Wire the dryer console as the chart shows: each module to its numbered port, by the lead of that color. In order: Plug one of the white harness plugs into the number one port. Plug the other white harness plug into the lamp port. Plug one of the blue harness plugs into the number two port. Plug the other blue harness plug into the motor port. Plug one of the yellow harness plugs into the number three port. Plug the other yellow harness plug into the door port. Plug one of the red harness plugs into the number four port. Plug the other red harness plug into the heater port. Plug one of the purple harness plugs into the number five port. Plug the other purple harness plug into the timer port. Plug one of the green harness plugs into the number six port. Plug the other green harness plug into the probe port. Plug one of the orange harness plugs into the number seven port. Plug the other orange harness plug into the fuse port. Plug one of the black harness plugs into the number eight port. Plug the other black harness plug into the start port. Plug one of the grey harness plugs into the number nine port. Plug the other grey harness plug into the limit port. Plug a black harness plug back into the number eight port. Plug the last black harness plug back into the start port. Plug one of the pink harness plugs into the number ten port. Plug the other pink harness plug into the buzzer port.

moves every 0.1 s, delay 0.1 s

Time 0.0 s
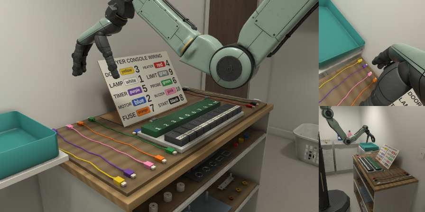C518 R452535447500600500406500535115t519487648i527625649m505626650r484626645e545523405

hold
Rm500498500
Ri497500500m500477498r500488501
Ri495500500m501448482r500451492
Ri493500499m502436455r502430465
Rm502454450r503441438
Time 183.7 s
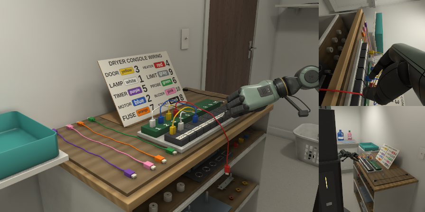C518 R565577461450566556417482447011t519535649i521577650m508553590r487549580e694557418

R527540486500501492500
R515544492501501492500
R506545496501500493500
R502541498500500493500
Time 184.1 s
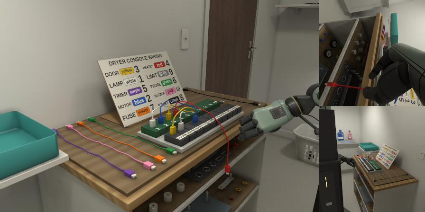C518 R576596456458571557415493448011t519535649i521577650m508553590r487549580e706553417

R501535499500500494500
R500525499501500496500
R500516499
R500507499500500499500
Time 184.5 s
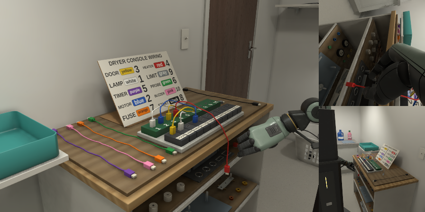C518 R576610456464573558415499448011t519535649i521577650m508553590r487549580e703554419

hold
R500500500
hold
Rt500498500i499502500
R497500498499500499500t500497500i499503500
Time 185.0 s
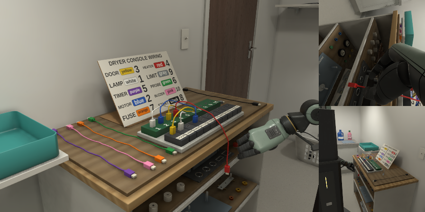C518 R576611456464573558415500448011t519535649i521577650m508553590r487549580e703554419

R492499495498502498500t500497500
R487499492498504497500i500502500
R482499489497506496500
R480498486497509497500
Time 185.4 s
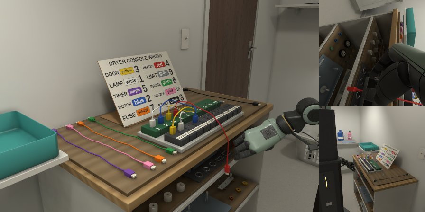C518 R572611453469576558413501451015t519532649i520580650m508553590r487549580e700556423

R479498486498511498500
R479498486499513499500
R480499487499515501500
R481500488500516502500
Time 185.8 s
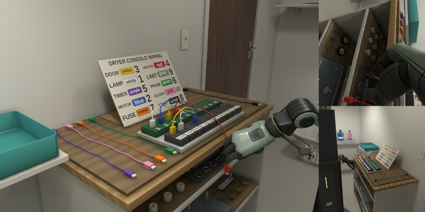C518 R564610447482578560405503468016t519532649i520580650m508553590r487549580e689559430

R487502492501518504500
R492504497503521506500
R498507504505522508500
R504509510507522510500
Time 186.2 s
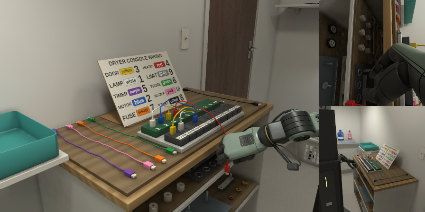C518 R559611445495575566400496497016t519532649i520580650m508553590r487549580e677561432

R509512514508521511500
R510515516509518510500
R509518517509514507500
R506518515506510503500
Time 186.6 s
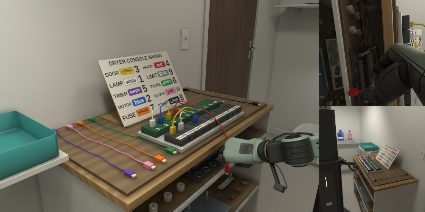C518 R563617452505566575405479525016t519532649i520580650m508553590r487549580e671562431

R504517512504506500500
R503513509502503498500
R501508505500502498500
R500503502
